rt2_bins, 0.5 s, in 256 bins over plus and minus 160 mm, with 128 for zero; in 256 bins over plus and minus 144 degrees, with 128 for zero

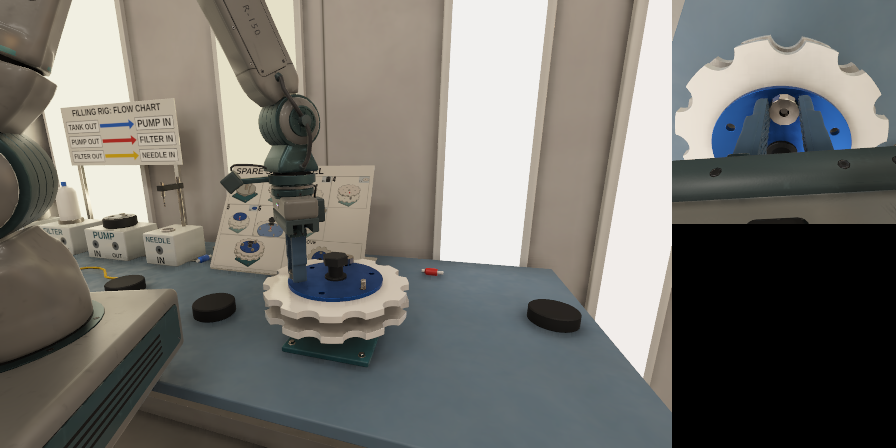R 225 -290 985, 0 0 -100, 96 28 0, 26. Base. Camera -270 -328 1172, 97 -5 -23, -6 -100 -2

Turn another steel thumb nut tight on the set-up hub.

0 127 128 128 128 128 71 255 128 128 128
